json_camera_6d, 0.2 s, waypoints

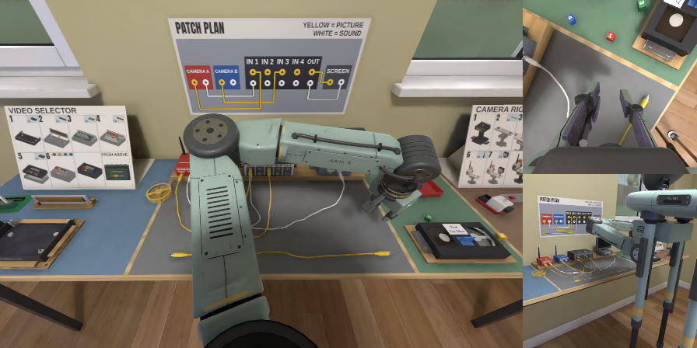R 332 104 570, 23 53 82, 47 67 -57, 33. Base. Head 0 41. Camera 552, 0 -76 -66
{"arm": {"position": [0.332, 0.104, 0.570], "rotation": [0.849, -0.520, 0.093, 0.474, 0.672, -0.570], "gripper": 0.033}, "base": [0.000, 0.000, 0.000], "head": [0.000, 0.714]}

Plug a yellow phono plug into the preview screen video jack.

{"arm": {"position": [0.335, 0.125, 0.555], "rotation": [0.923, -0.378, 0.069, 0.338, 0.712, -0.616], "gripper": 0.033}, "base": [0.000, 0.000, 0.000], "head": [0.000, 0.714]}
